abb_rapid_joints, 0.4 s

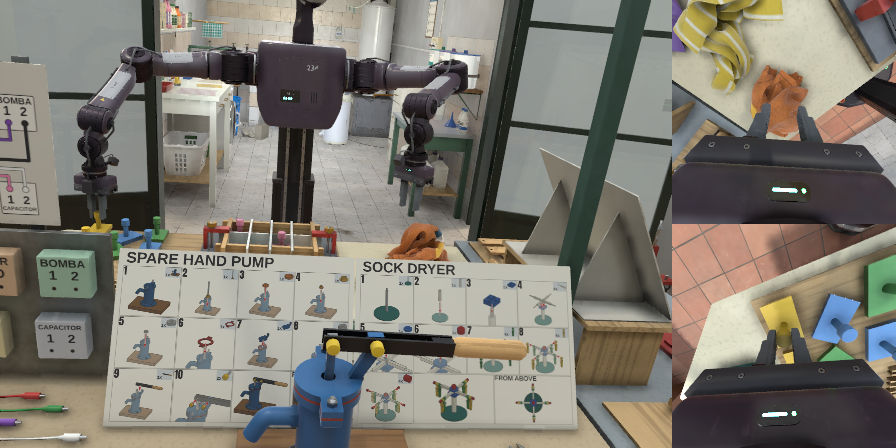R joints 90 81 -121 74 -60 8 100, 382 -592 82, 0 0 -100, 26 97 0, 20. L joints 104 58 -115 97 -76 5 -102, 485 321 195, 0 0 -100, -77 -64 0, 38. Torso joints 832. Base. Camera 1979 -73 664, -93 11 -34, 9 99 8
T_ROB_R: MoveAbsJ [90.5,80.9,-121.0,73.7,-60.4,8.2,100.2], vmax, fine, tool0;
T_ROB_R: g_MoveTo 20.5;
T_ROB_L: MoveAbsJ [103.7,57.7,-114.7,97.2,-75.9,5.4,-101.9], vmax, fine, tool0;
T_ROB_L: g_MoveTo 38.0;
Set_torso [832.3];
Set_base [0.0,0.0,0.0];

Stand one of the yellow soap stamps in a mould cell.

T_ROB_R: MoveAbsJ [99.5,86.0,-113.0,82.4,-76.9,2.5,95.2], vmax, fine, tool0;
T_ROB_R: g_MoveTo 0.0;
T_ROB_L: MoveAbsJ [103.6,57.6,-114.8,97.0,-75.9,5.5,-102.0], vmax, fine, tool0;
Set_base [0.1,-0.1,0.0];
